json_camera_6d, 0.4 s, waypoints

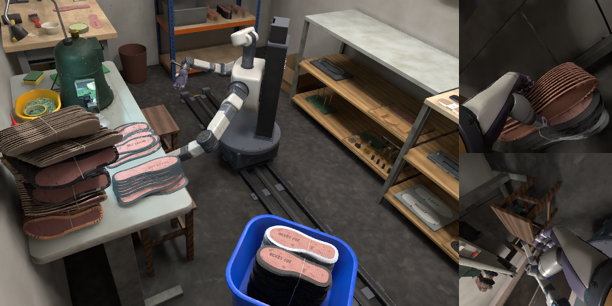R -358 -474 2325, -14 37 -92, -23 89 39, 47, tips 15 16 124, 21 78 125, 4 77 125, -12 78 122, -27 80 110. L -565 207 1973, -38 80 47, 81 4 59, 70, tips 16 3 125, 21 -83 126, 4 -82 126, -13 -84 122, -27 -89 109. Base. Camera 1706, 6 -76 -65
{"right": {"position": [-0.358, -0.474, 2.325], "rotation": [-0.964, -0.263, 0.044, -0.225, 0.892, 0.392], "gripper": 0.047, "thumb": [0.015, 0.016, 0.124], "index": [0.021, 0.078, 0.125], "middle": [0.004, 0.077, 0.125], "ring": [-0.012, 0.078, 0.122], "little": [-0.027, 0.080, 0.110]}, "left": {"position": [-0.565, 0.207, 1.973], "rotation": [-0.447, -0.602, 0.662, 0.809, 0.044, 0.586], "gripper": 0.070, "thumb": [0.016, 0.003, 0.125], "index": [0.021, -0.083, 0.126], "middle": [0.004, -0.082, 0.126], "ring": [-0.013, -0.084, 0.122], "little": [-0.027, -0.089, 0.109]}, "base": [0.000, 0.000, 0.000]}

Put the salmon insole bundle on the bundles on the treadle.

{"right": {"position": [-0.358, -0.474, 2.325], "rotation": [-0.964, -0.263, 0.044, -0.225, 0.892, 0.392], "gripper": 0.046, "thumb": [0.015, 0.016, 0.124], "index": [0.021, 0.078, 0.125], "middle": [0.004, 0.078, 0.125], "ring": [-0.012, 0.078, 0.122], "little": [-0.027, 0.080, 0.109]}, "left": {"position": [-0.564, 0.209, 1.975], "rotation": [-0.446, -0.605, 0.659, 0.810, 0.041, 0.586], "gripper": 0.069, "thumb": [0.015, 0.004, 0.125], "index": [0.021, -0.083, 0.126], "middle": [0.004, -0.082, 0.126], "ring": [-0.013, -0.086, 0.122], "little": [-0.027, -0.090, 0.109]}, "base": [0.000, 0.000, -0.001]}
